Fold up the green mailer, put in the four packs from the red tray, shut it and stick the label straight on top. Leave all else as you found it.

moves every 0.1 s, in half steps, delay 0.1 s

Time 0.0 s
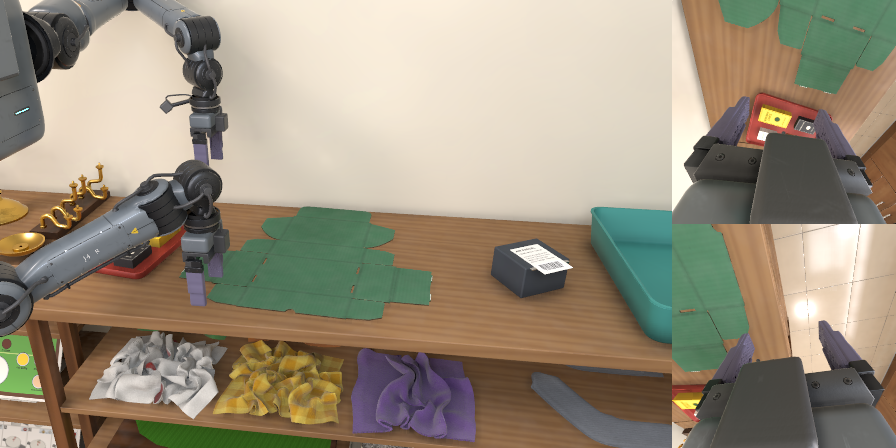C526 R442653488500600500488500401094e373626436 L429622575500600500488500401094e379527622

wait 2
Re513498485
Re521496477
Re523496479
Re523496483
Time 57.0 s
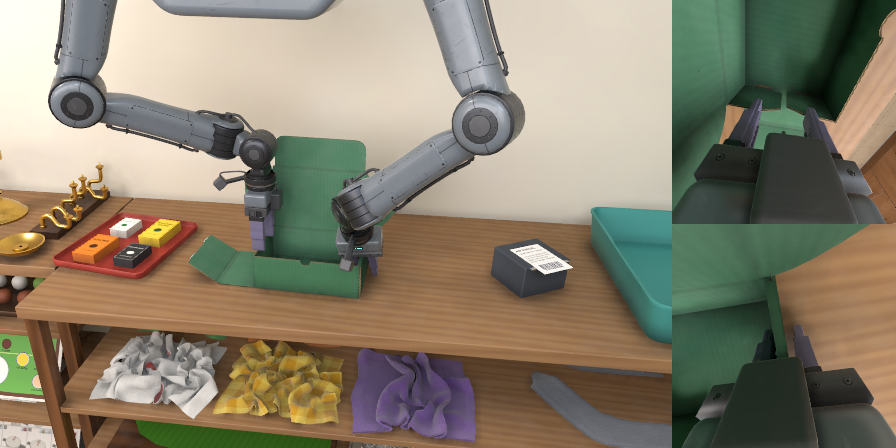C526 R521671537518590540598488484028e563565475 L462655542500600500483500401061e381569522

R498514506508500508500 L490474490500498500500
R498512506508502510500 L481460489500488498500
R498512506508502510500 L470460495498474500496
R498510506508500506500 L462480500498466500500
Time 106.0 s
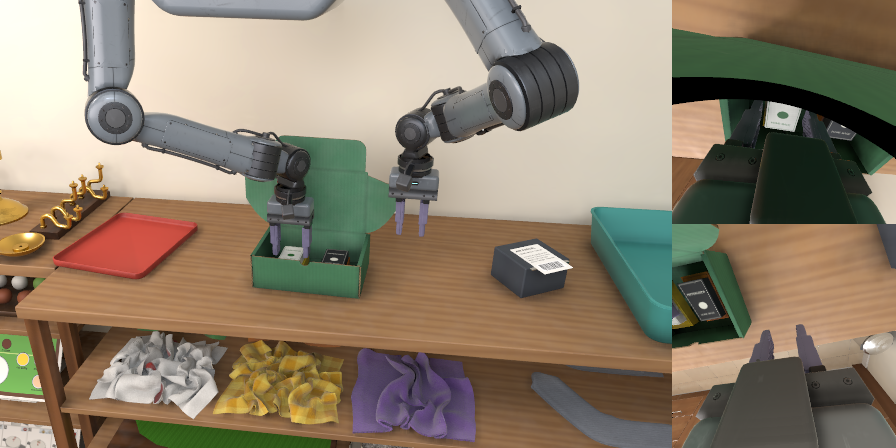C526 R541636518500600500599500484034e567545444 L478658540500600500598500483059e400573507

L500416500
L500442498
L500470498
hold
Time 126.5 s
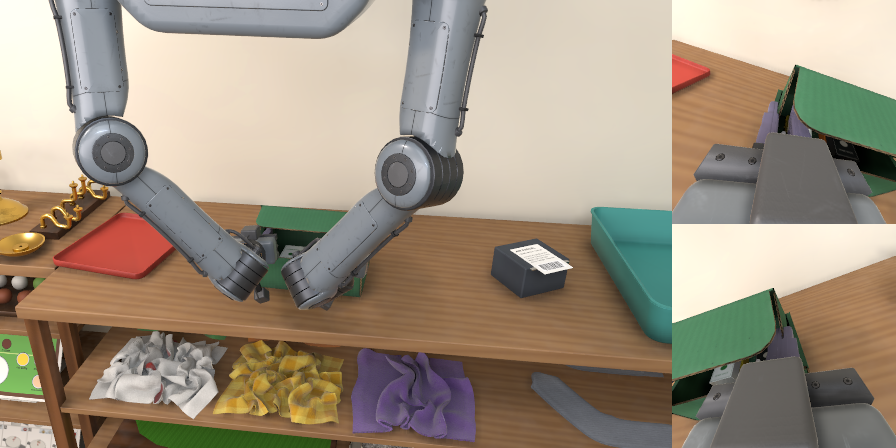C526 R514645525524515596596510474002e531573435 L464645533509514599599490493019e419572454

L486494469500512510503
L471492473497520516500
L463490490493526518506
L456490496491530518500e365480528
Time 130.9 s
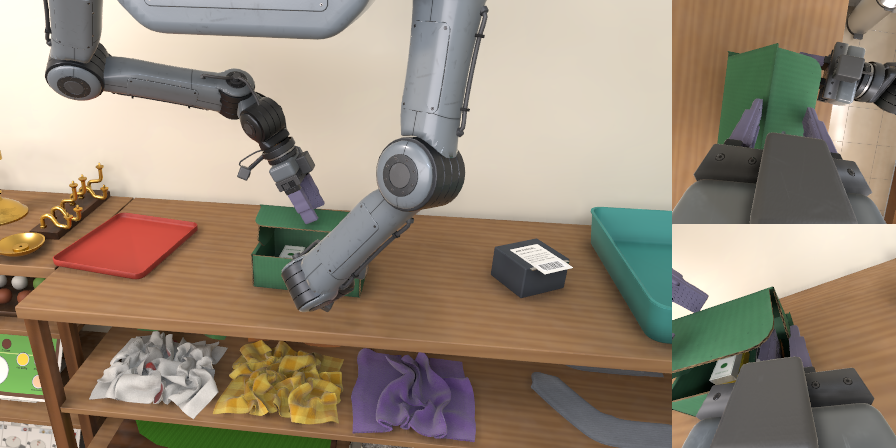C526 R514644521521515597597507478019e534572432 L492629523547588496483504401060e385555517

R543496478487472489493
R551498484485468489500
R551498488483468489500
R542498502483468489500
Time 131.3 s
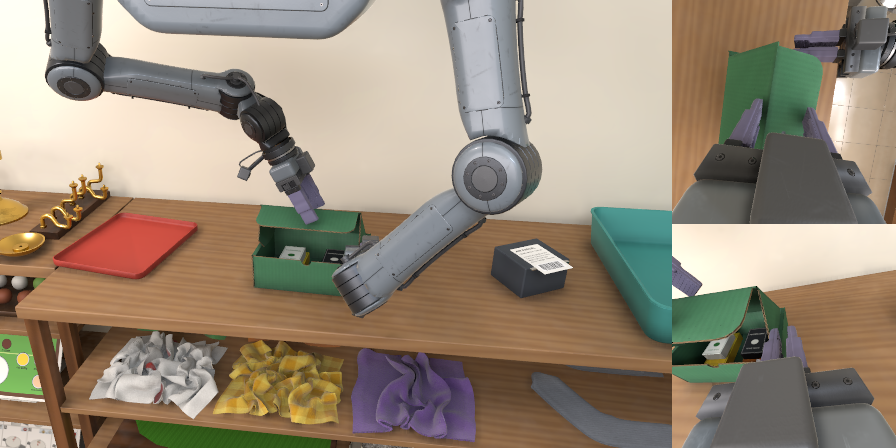C526 R524644517501525597600497500012e562568428 L493629523547588496483504401060e385555517

R535500516481468489497
R524502533481468489500
R514504545483468489500
R509504554484468491500
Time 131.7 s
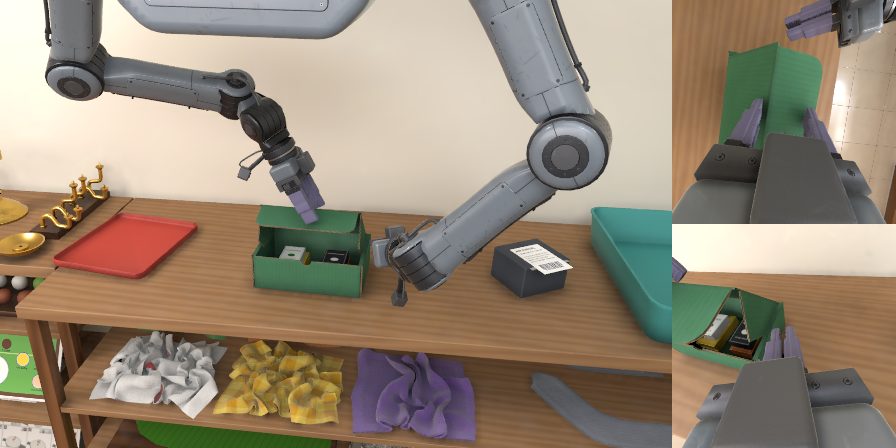C526 R529644523481538591596490524007e582560435 L493629523547588496483504401060e385555517

R507506556482468491500
R509506558481468489500
R507506558483468489503e545470568
R507504556483468489503
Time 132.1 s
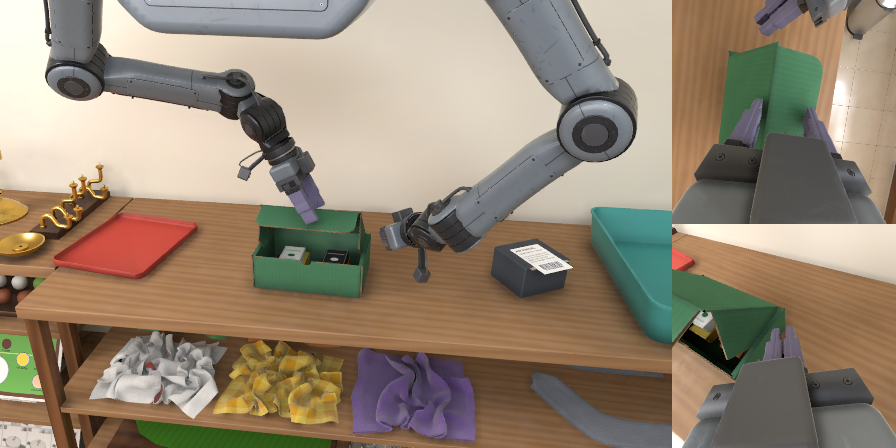C526 R531645534466550580588487546007e591555444 L493629523547588496483504401060e385555517

R509504554481468489503
R509506554481468489503
R509506554481468489489
R507506554482468491500
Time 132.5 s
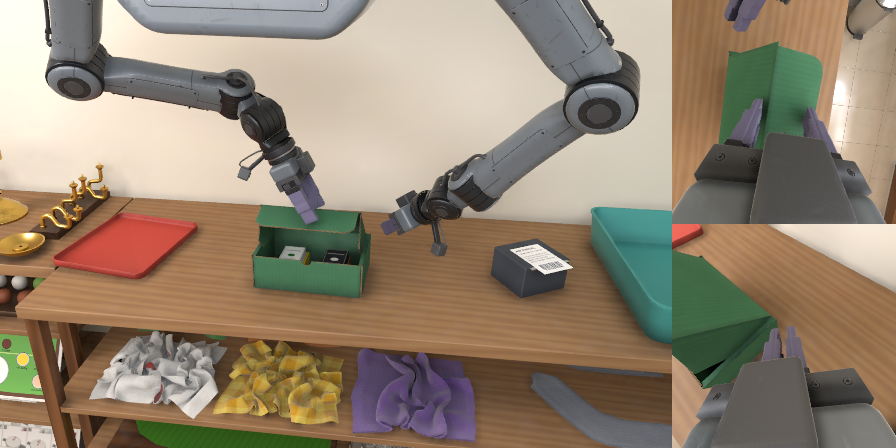C526 R533647548452564560571488569008e598549463 L493629523547588496483504401060e385555517

R504506552482470491500
R494508546481470489500
R484510543481468489500
R468512538481468489500
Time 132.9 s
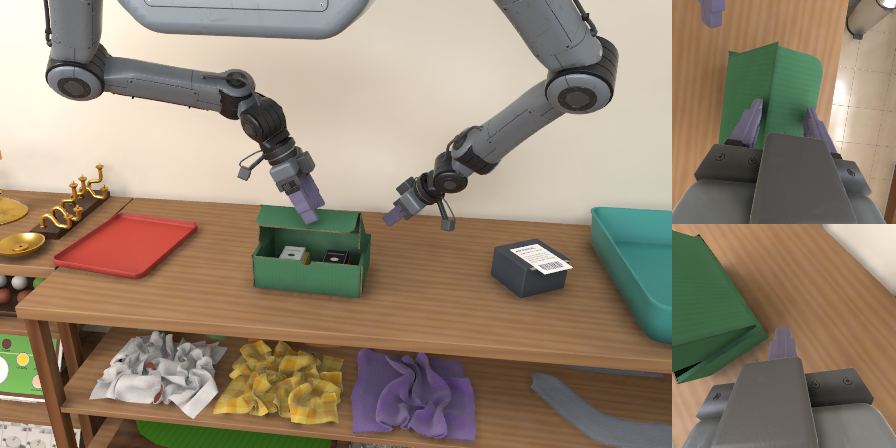C526 R532648559446575539552494585000e594547480 L493629523547588496483504401060e385555517

R449514530481468489500
R425520518481470489500
R406522510483470489500
R398526503486472491500
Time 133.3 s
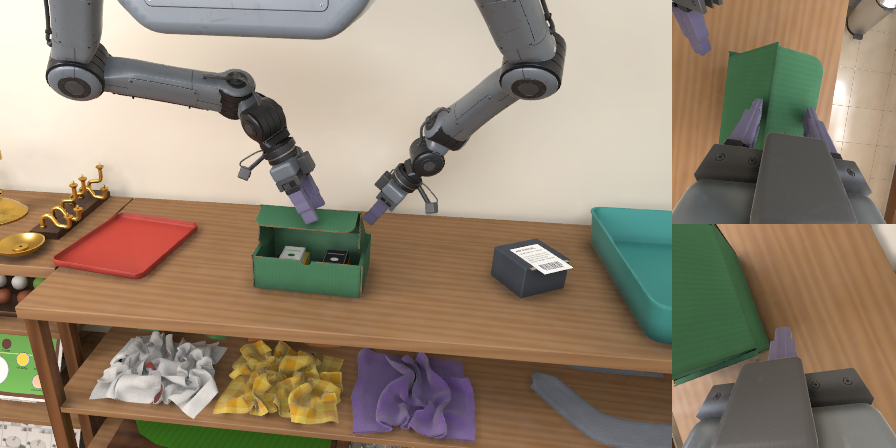C526 R517653563446583515530502595000e578547500 L493629523547588496483504401060e385555517

R400524501488476491500
R420520494490484492500
R441516491494490496500
R461514486
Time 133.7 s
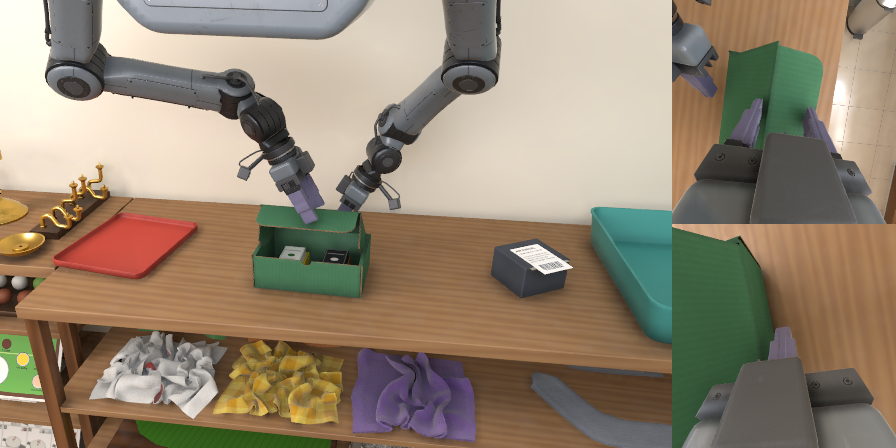C526 R499657563449586502518508598000e558548510 L492629523547588496483504401060e385555517

R471510485
R486506491
R496502496
hold
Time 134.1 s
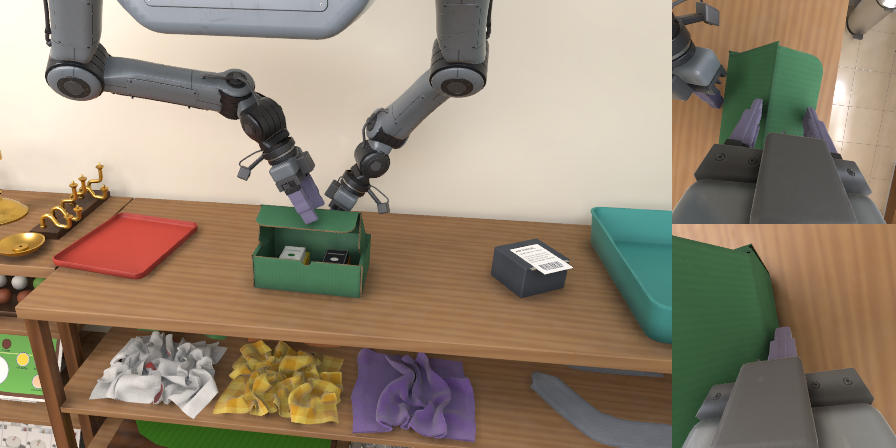C526 R495658561449586502517508598000e556549509 L493629523547588496483504401060e385555517

hold
hold
R500500496 L504504496506500500500
R500500492 L504508494514500497500
R502500490500498498500e506494502 L504512496522500495500
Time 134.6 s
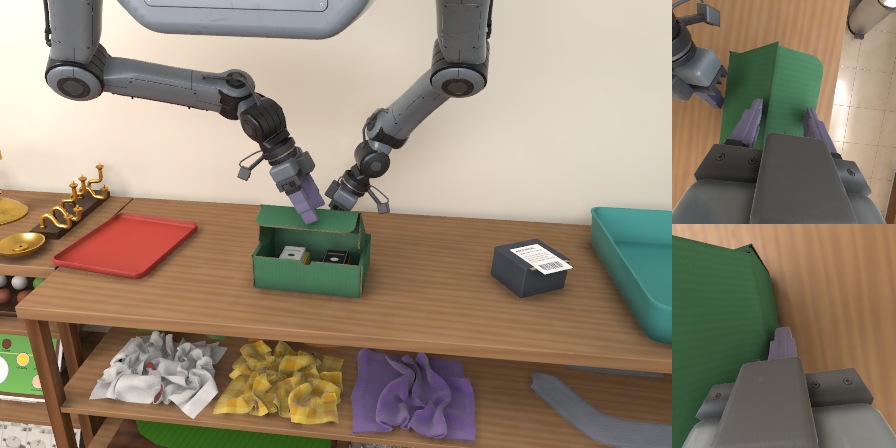C526 R495658561449586502517508598000e557550509 L493629523547588499483507402060e384555516

R500500490e506494502 L502516502528500495500
R502500496500500500500 L503520512528500495500
L501526520524500497500
L503528528508500500500
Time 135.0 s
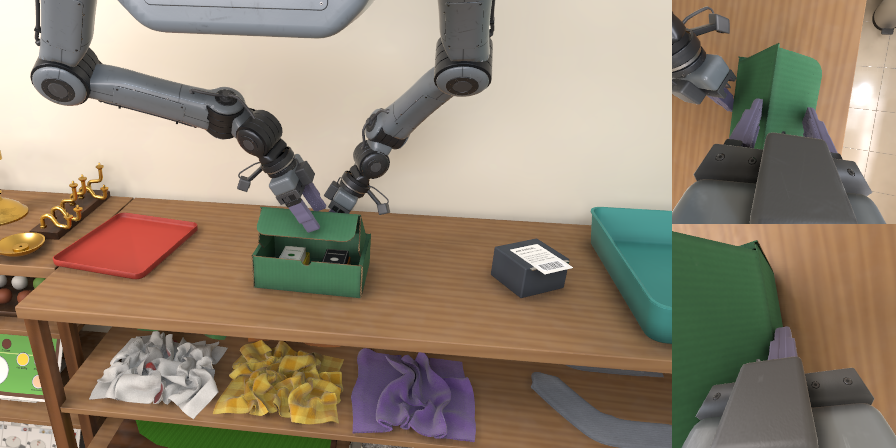C526 R495658559449586501517508598000e558549509 L494633524550585515484526405060e382556511

L504528532492500502500
R500500500 L506524536480500503500
L506520532472500505500
L503512528474498505500
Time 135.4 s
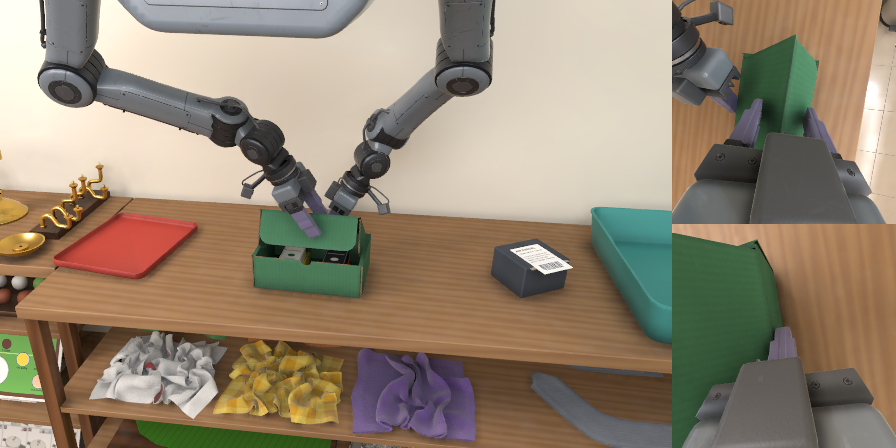C526 R495658559450586501517508598000e558549509 L495638529549587508483518403060e387557515

L503508520482498503500
L501504512490500502500
L500504506
L498508502506500500500
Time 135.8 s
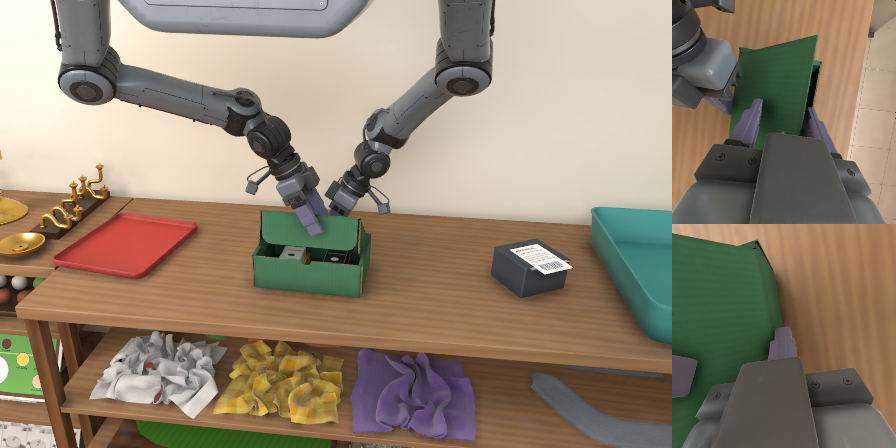C526 R495658559450586501517508598000e558549509 L495639532547588497483506402060e391557518

L498512498512498497500
L498518494518498497500
L498522494524500497500
L498522492524500497500
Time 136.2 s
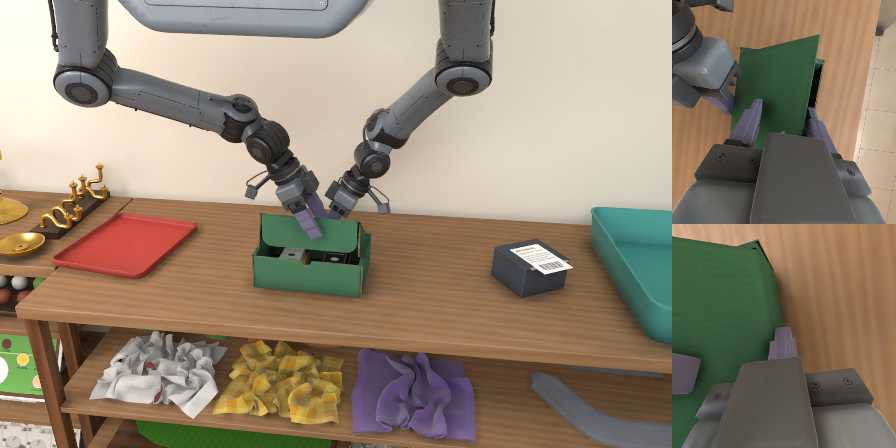C526 R495658559450586501517508598000e558549509 L495642531549587507483517403061e388558514

L498522492524500497500
L496520492520500497500
L496514492514500497500
L496510494502500500500
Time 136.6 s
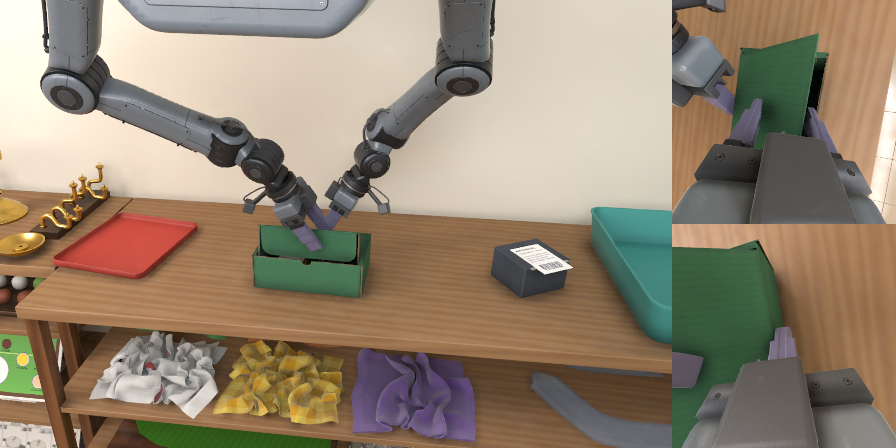C526 R495658559449586501517508598000e558549509 L495646529551583521484533407061e386559509

L498506496488500503500
L498506496476500505500
L498506496470500505500
L498508496468500506500e523496525
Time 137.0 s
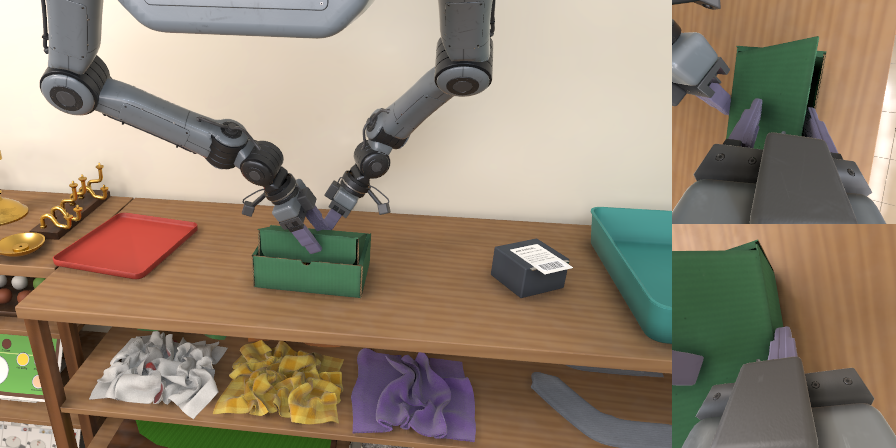C526 R495658559449586501517508598000e558549509 L494647528550586513483524404061e388559511

L498510498468500506500
L498520498468500508500
L498534496468500508500
L498536496472500505500
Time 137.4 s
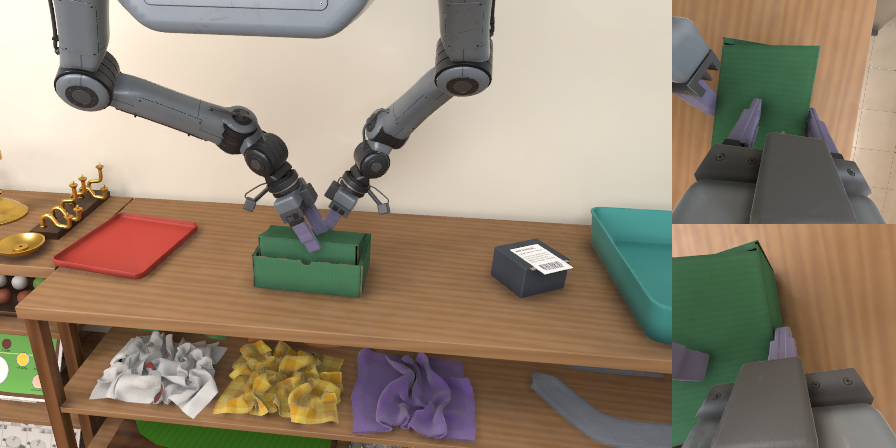C526 R495658559449586501517508598000e558549509 L494648528547588496483505402065e393559515

L498532498476500505500
R500502494 L498524498482500505500
hold
L500504502494500502500
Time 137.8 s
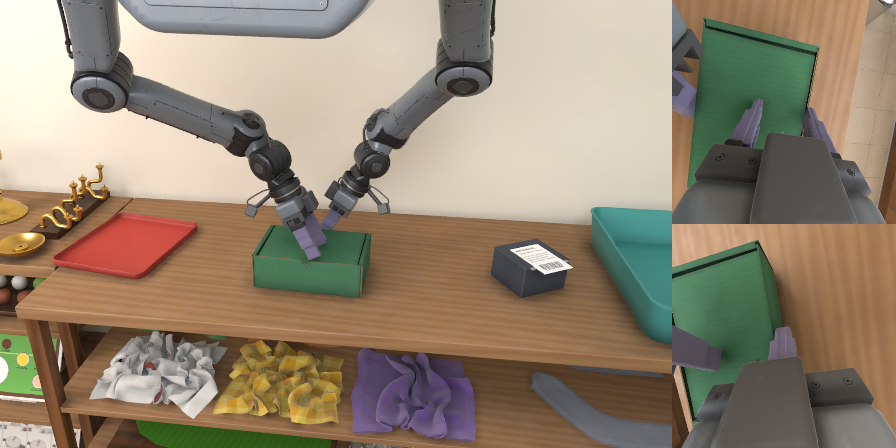C526 R495658559449586502517508598000e558549509 L494652527546588487483494402059e397560516

hold
hold
R510488508 L498500500
R523472517 L496494500
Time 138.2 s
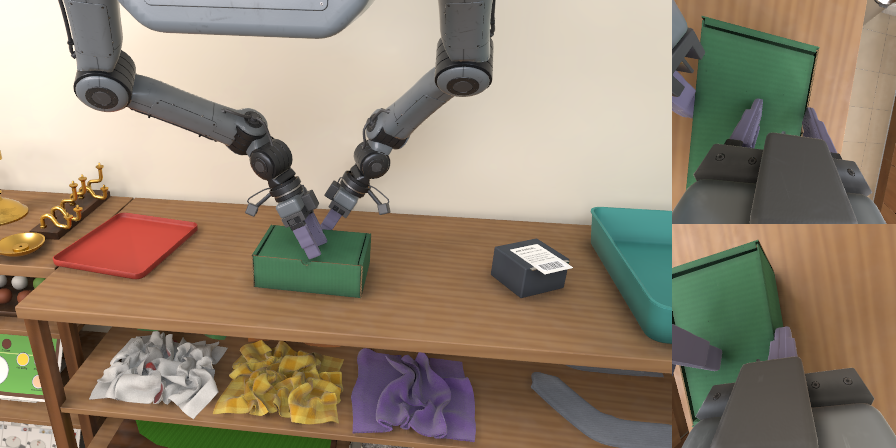C526 R495658559449586501517508598000e559548509 L494652527545588485483492402060e397559516

R543446514 L494482500
R556426501 L492468500
R574426490506500498500 L490460498
R577436484512500495510 L486456501500498502495
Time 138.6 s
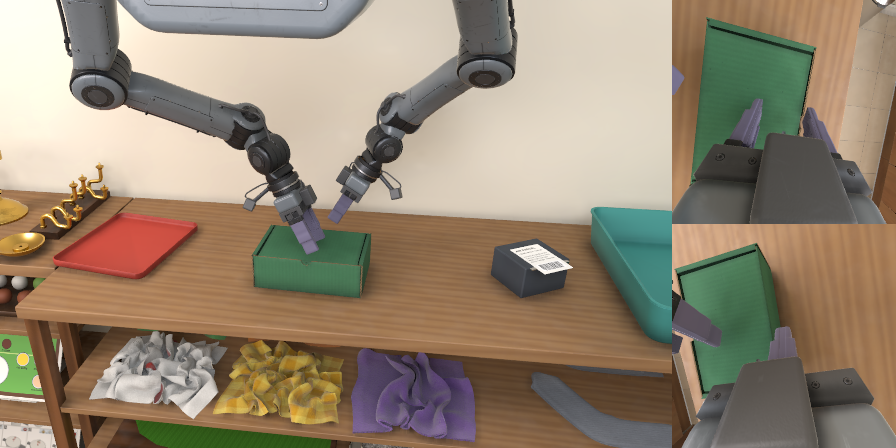C526 R505645561450587502517507598000e576542506 L492647527545588485483492402060e393558517

R585450480520500493508 L484454509502498506500
R595462479526500491509e599462435 L483454515504498508489
R599468477528500491500 L481456521506496510500
R597470477530498491508 L479458523507496512482
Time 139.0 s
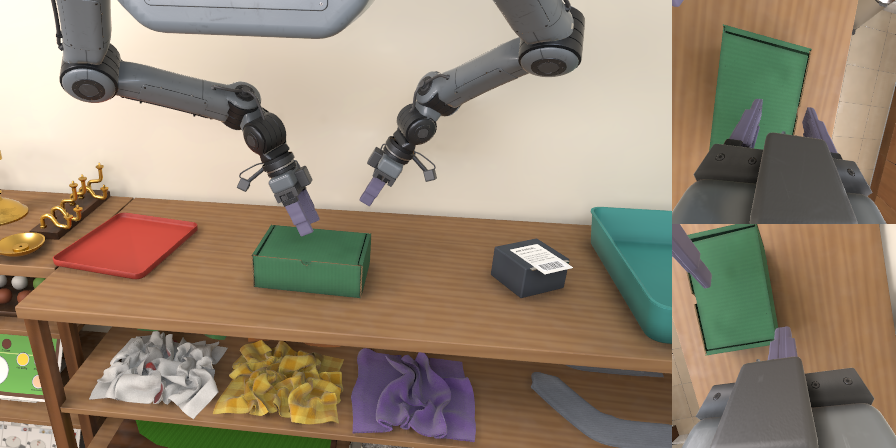C526 R525635556455588516517490598010e598534492 L489637529541590488485494401060e389555520

R597470477530498491500 L481458525507496514500
R599470477529500489504 L481458527507494514486
R599470477529500489500 L481458527507494514500
R597468475530500491503 L479458527507496514494
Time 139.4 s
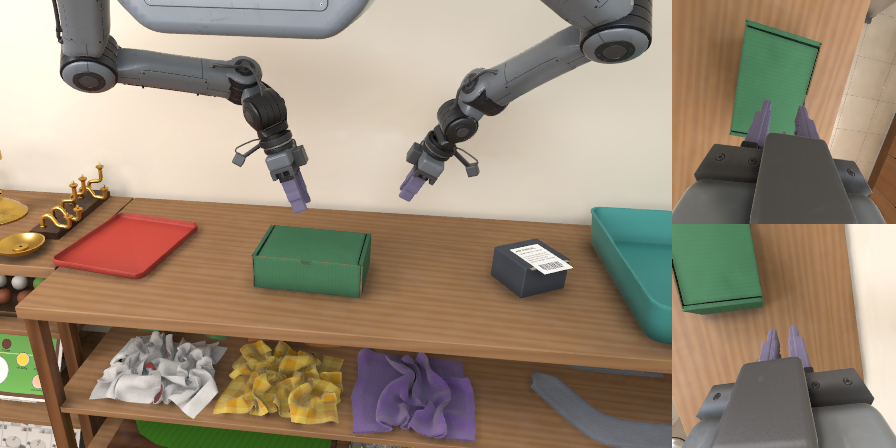C526 R547628551463586536514467593016e612525474 L484627535533594495490498401036e389551524

R599466477532500490500 L481458527507496512500
R599468477529500489504 L481458527507496512493e510468538
R597468475529500489500 L479458525507496514500e512456547
R597466477531500488504 L479456527507496514494e512452549
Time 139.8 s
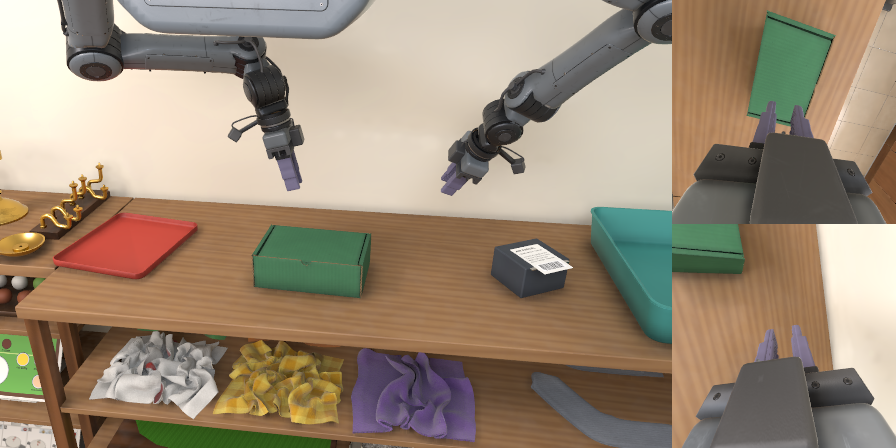C526 R569620546470578554511446584023e619514457 L480618541524597501493503400023e391544532

R597468475530500491500 L481458525507494514500e514452545
R599466477530500491503 L479458527507494514494e516450543
R599464477531500488500 L481456527507496514500e516446543
R597466475529500489504 L481458525505496512496e518440543
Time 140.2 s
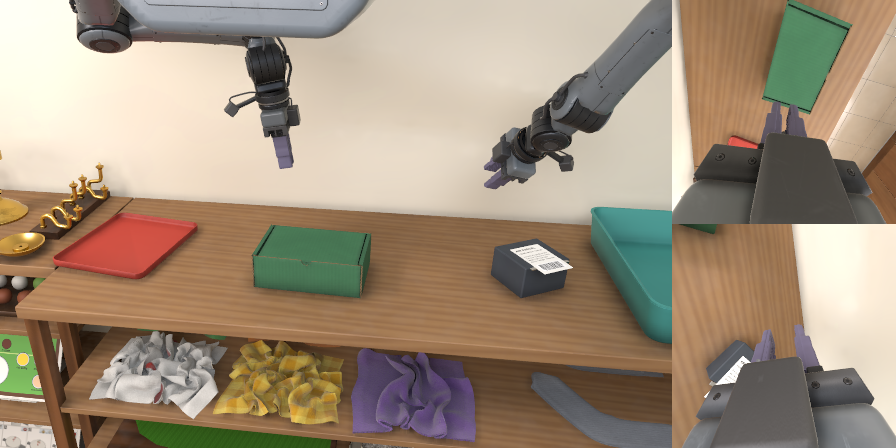C526 R591613541475566571505428569030e621505447 L475608547514599507497508400011e394533542

R597466475529500489500 L481458525505496512500e518428545
R597464475531500488503 L481458525507496514495e520422543
R597464475532500490500 L481462523507496512500e520430533
R593466476530500491500 L485470517504496510500e515440525
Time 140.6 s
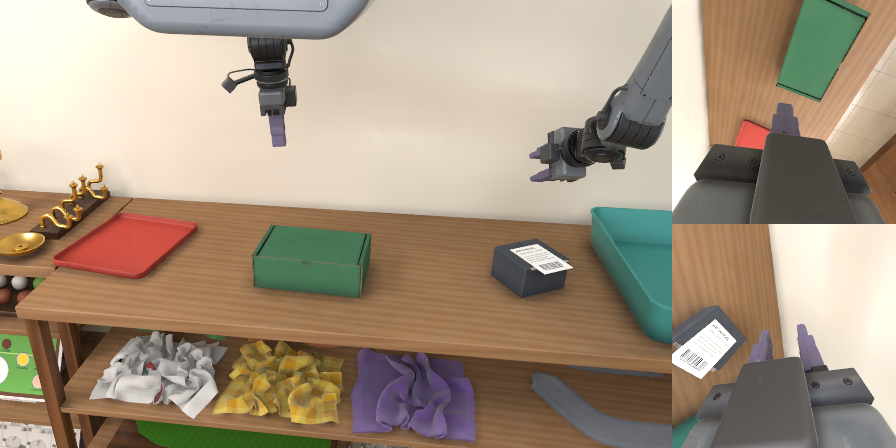C526 R612605535480550584498414550037e622502443 L471599552504599512499512401000e398517550

R571474481522502493500 L490480510502498506500e513458515
R547482488516502495500 L494488508502498504500e508478508
R524490495 Le504490504
R508498498502500498503
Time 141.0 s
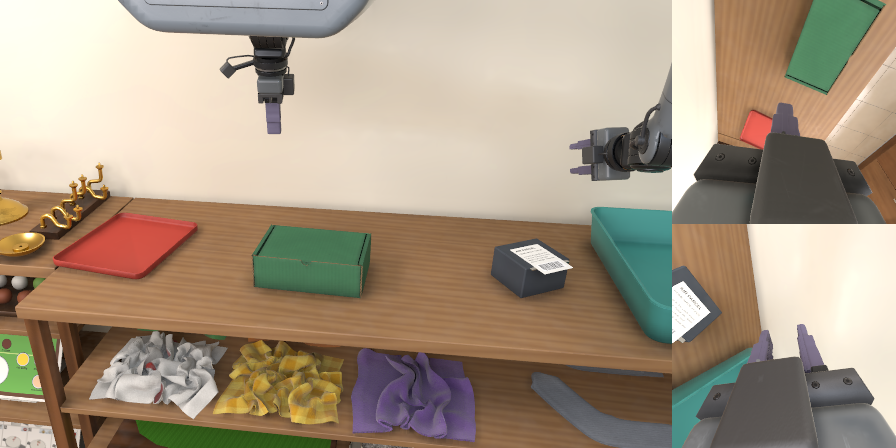C526 R626600531482538591493407537037e621504442 L469595555500599515501515401000e399511553

hold
hold
hold
hold
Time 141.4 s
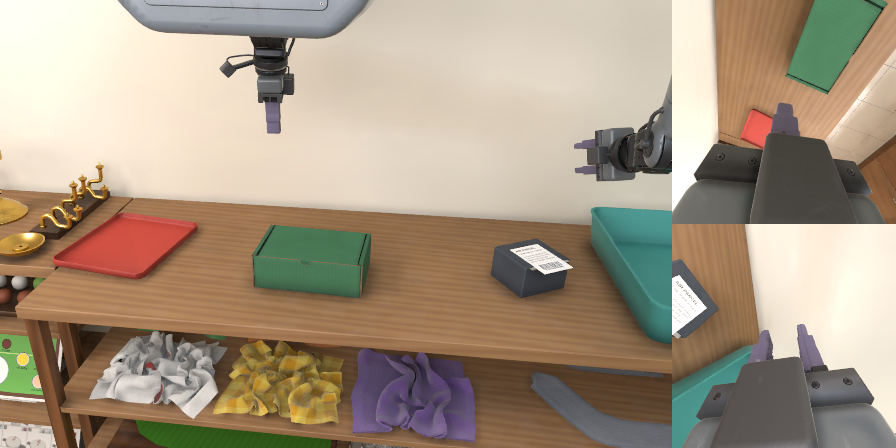C526 R627599531483538591493407537040e621504442 L469595555500599514501514401000e399511553

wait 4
R500502502
hold
hold
R502500500
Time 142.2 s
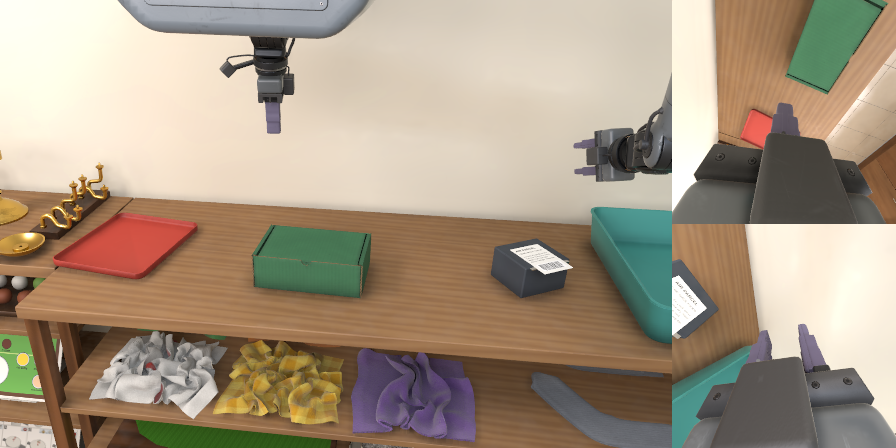C526 R627600531483538591493407537040e621504443 L469595555500599514501514401000e399511553

hold
B500501499
B496508489
B489520472
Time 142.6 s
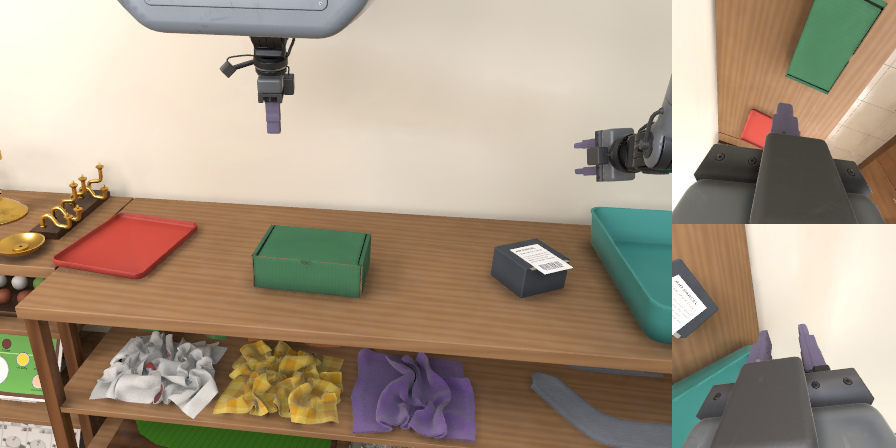C526 R627599531483538591493407537040e621504443 L469595555500599514500514401000e399511553

B483531456
B481536450
B482533454
R500498502 B487523467
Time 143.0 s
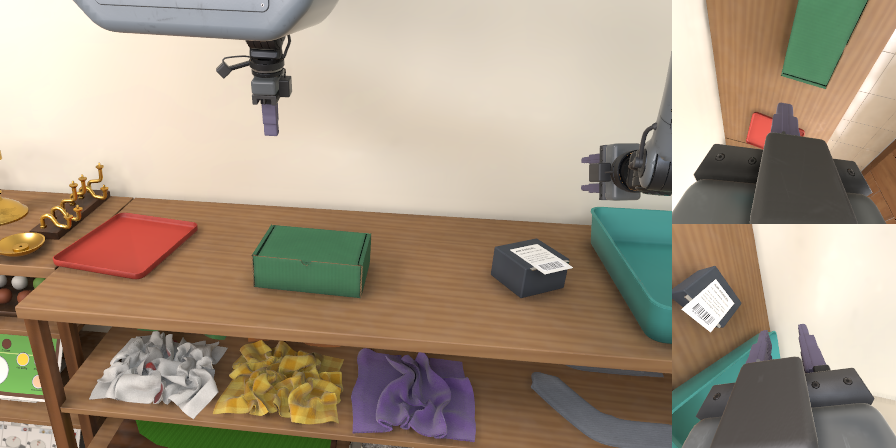C526 R620600503496538592499407538040e602504416 L468595550502599514486514402000e399511558

B494510485
L504498502
hold
hold
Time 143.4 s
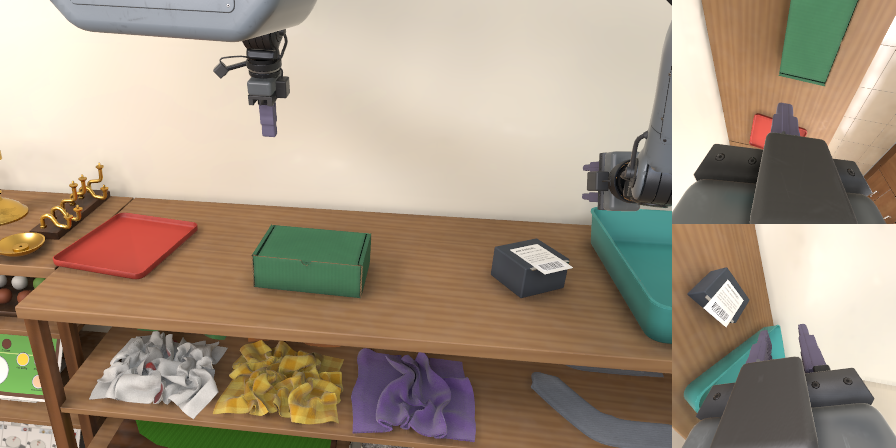C526 R619599498499538593499407538040e598504412 L468595549502599514483514402000e399511559

hold
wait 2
R500506500e500506500 L500506500e500506500
R500518500e500518500 L500518500e500518500
R500530500e500530500 L500530500e500530500
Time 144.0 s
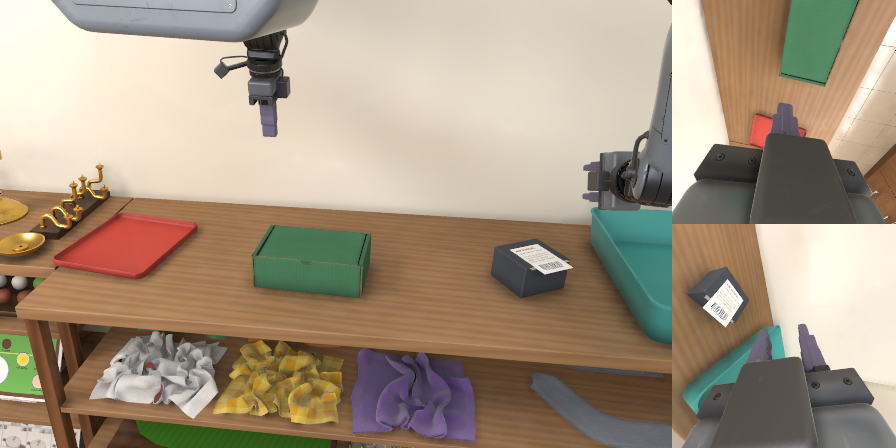C526 R619600498499538593499407538040e598505412 L468595549502599514483514402000e399511559

R500540500e500540500 L500540500e500540500
R500548500e500548502 L500550500e500546498
R500548500e500548502 L500548500e500544498
R500542500e500542502 L500540500e500540500
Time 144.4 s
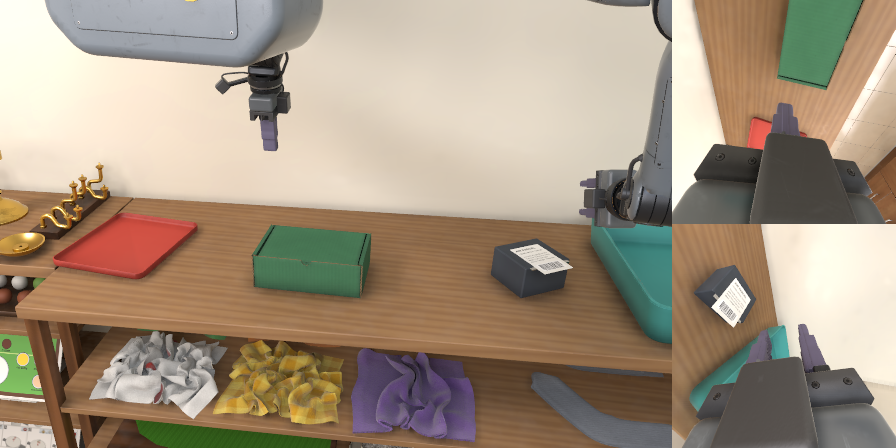C526 R619610498499538593500407538040e598516412 L468606549502599514483514402000e399522559

R500542500e500542500 L500542500e500542500
R500542500e500542500 L500542500e500542500
R500542500e500542500 L500542500e500542500
R500540500e500540500 L500540500e500542500
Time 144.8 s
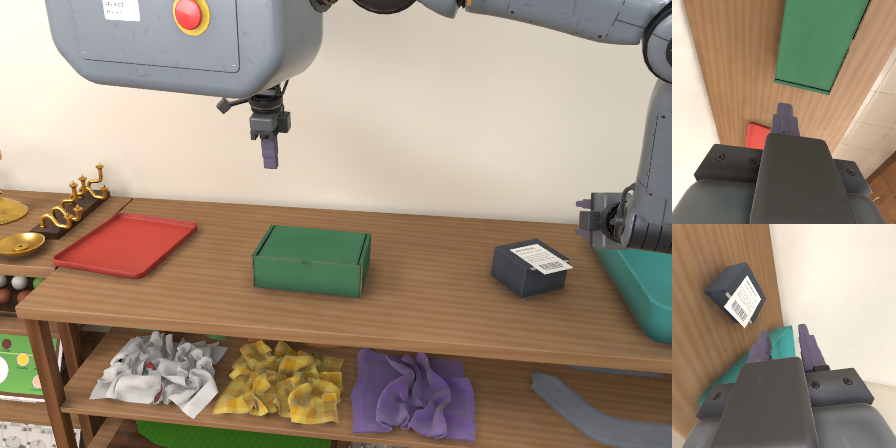C526 R619620498499538593500407538040e598525412 L468615549502599514483514402000e399532559

R500540500e500540500 L500540500e500542500
R500540500e500542500 L500542500e500542500
R500542500e500542500 L500542500e500542500
R500542500e500542500 L500540498e500540500
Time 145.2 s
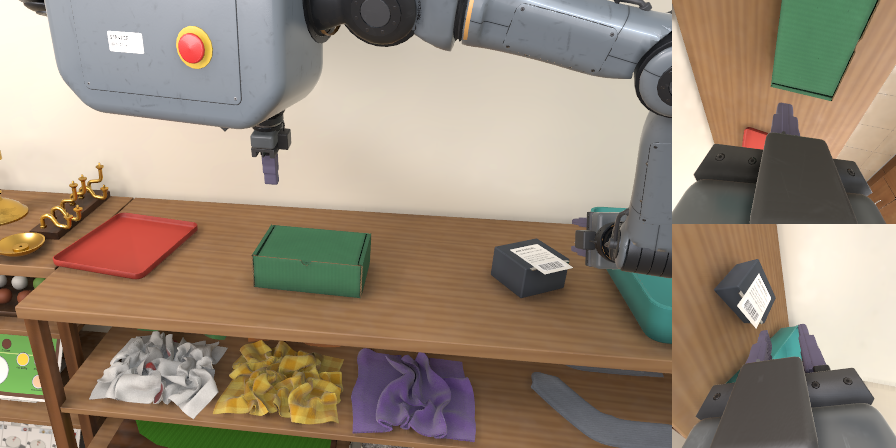C526 R619628498499538593500407538040e598532412 L468623549502599514483514402000e399539559

R500540500e500540500 L500540500e500540500
R500536500e500538498 L500538500e500538500
R500534500e500534498 L500534500e500536500
R500526498e502526496 L500524500e500530502
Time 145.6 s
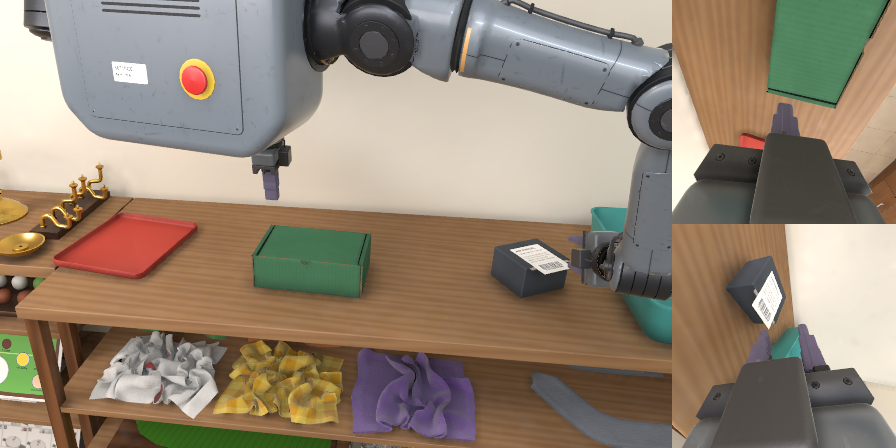C526 R619638498499538593499407538040e598543412 L468633549502599514483514402000e399549559

R500512500 L500514500
L500504500
hold
hold
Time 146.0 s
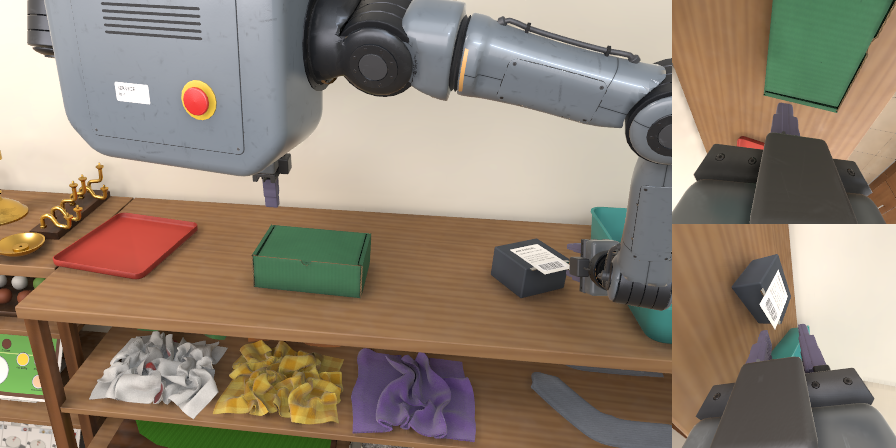C526 R619640498499538593499407538040e598544412 L468635549503599514483515402000e399551559

hold
R500504500
R502510506504500500500
R501518512512500499500
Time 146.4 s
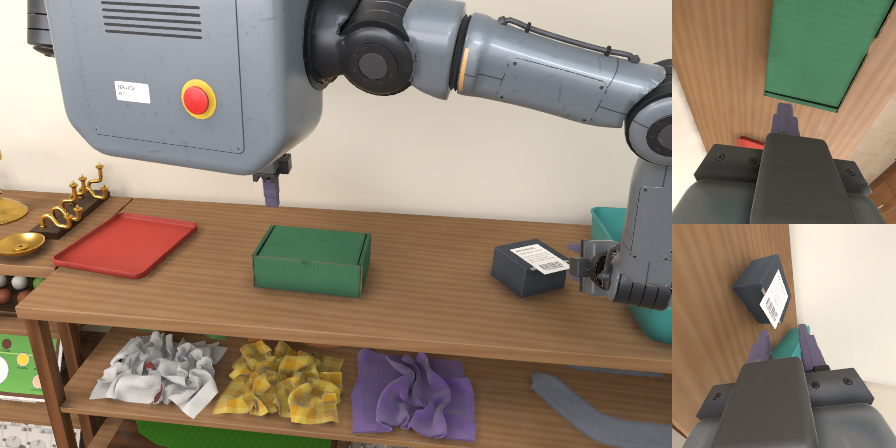C526 R619640498499537593499407537040e598546412 L468635549502599514483514402000e399551559

R499532520520500501500
R499544528526500501500
R498546534530500501500
R496544536530500501500e430644539
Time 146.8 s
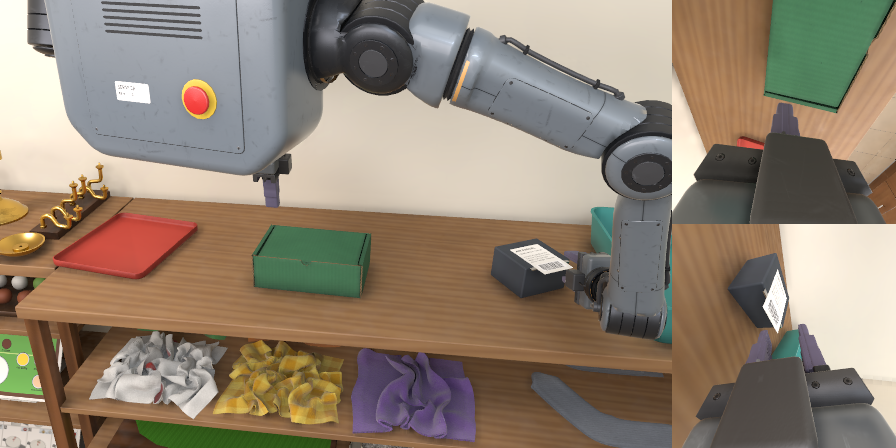C526 R619648503498522598500402522040e591569420 L468635549502599514483514402000e399551559

R496538542526500501500e416632544
R500528548520502499500e413616556
R502516546512502499500e438570551
R502508534e473526531
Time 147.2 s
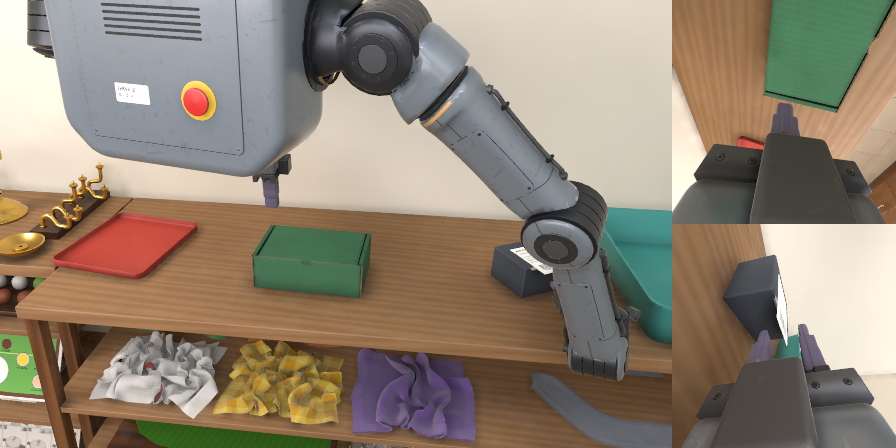C526 R618655513498504600500400504040e575593431 L467635549502599514483514402000e399552559

R505500518
R504500506
hold
R500500500500500500460
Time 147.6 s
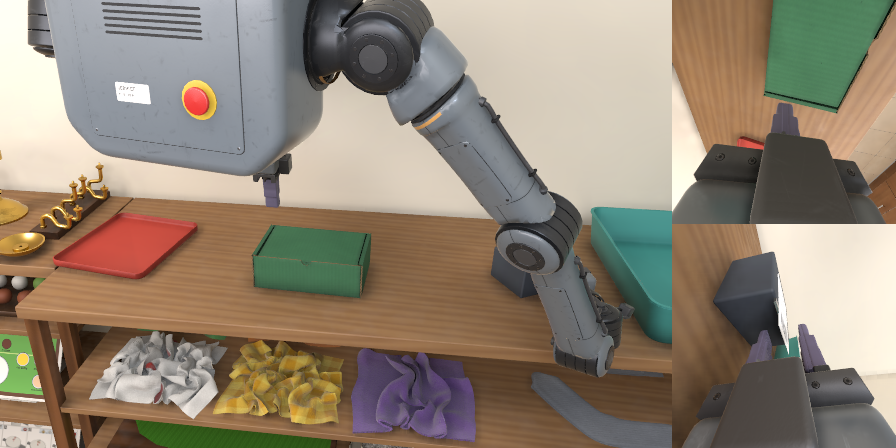C526 R619655517498503600500400503040e574593433 L468635549502599514483514402000e399552559

hold
hold
hold
hold
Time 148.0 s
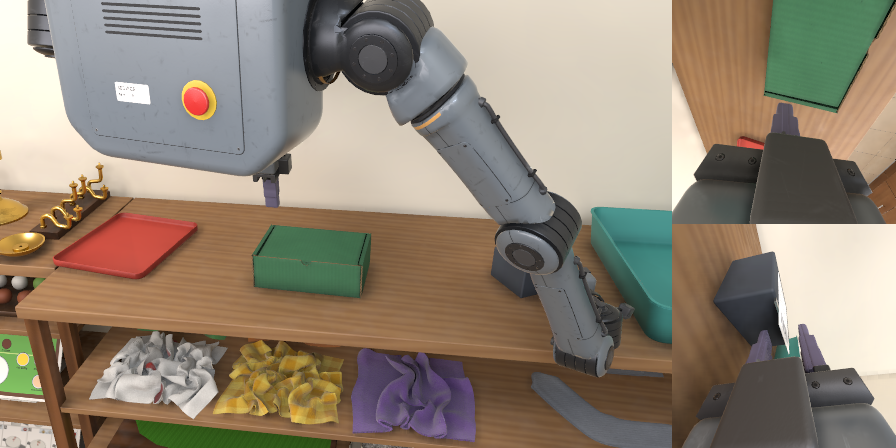C526 R619655517498503600500400503037e574593433 L468635549502599514483514402000e399552559

hold
hold
R500502500
hold
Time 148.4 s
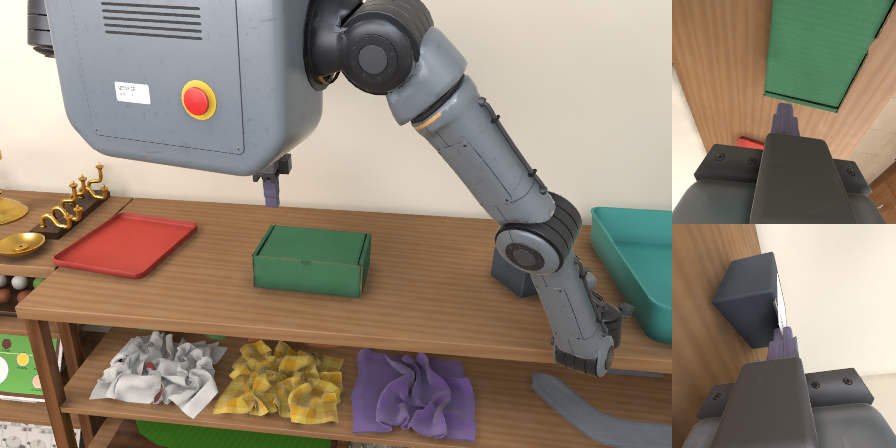C526 R619655517498503600500400503000e574594433 L468635549502599514483514402000e399552559

hold
R500488500 L502500500
R500468498 L502500502e506486504
R500442492 L504500502e506480506
